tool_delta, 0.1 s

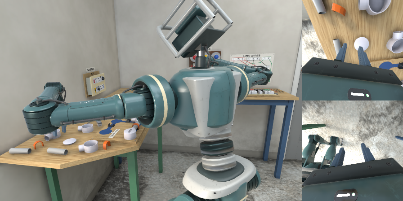R 350 275 1138, -4 100 3, 64 0 77, 50. L -447 350 778, -9 99 6, 52 -1 85, 34. Base. Camera 1277, -1 26 96, 100 4 0

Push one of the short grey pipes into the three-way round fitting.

R500500500 L530459504502496480500 B500500500
